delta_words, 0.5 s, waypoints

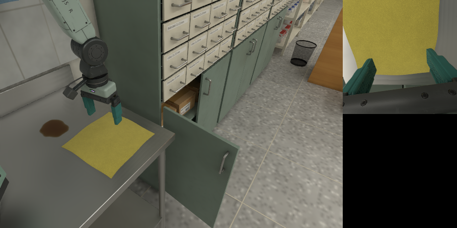R -205 459 549, 0 100 0, -91 0 41, 94. Camera 1407, 1 63 77, 100 -2 0

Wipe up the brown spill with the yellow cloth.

R right 5 down 20 near 30 cw 7
